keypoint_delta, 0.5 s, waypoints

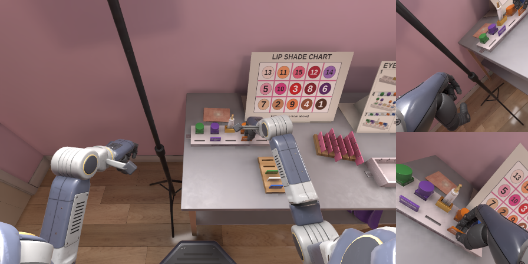R 210 616 443, -1 100 1, 2 -1 100, 0, tips 15 39 124, 23 54 126, 5 54 125, -10 42 56, -22 41 51. L -227 565 296, 0 100 0, -20 0 -98, 11, tips 17 -29 107, 17 -65 108, 6 -43 74, -10 -40 66, -22 -39 59. Base. Head 0 53. Camera 663, 0 80 60, 100 0 0

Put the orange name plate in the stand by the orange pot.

R501504500499500500499500500t502520492i498490495m500492496r500500500l500500500 L500500500501500505499500496t500500500i500500500m500500500r500500500l500500500 B500500500
